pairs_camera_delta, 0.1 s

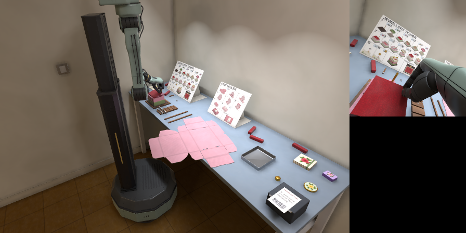R -126 -222 1764, 21 74 64, 90 -40 16, 0, tips 20 44 149, 23 61 150, 8 54 78, -14 50 70. Base. Camera 824, -5 -86 -50

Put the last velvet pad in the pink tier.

position x=+0 y=+8 z=+5 rotation rx=+0.5 ry=+0.3 rz=+0.4 grip=+1 thumb thumb_x=+1 thumb_y=+9 thumb_z=-3 index index_x=+1 index_y=-2 index_z=-2 middle middle_x=+0 middle_y=+0 middle_z=+0 ring ring_x=+0 ring_y=+0 ring_z=+0 | base forward=+0 left=+0 turn_left=+0.0
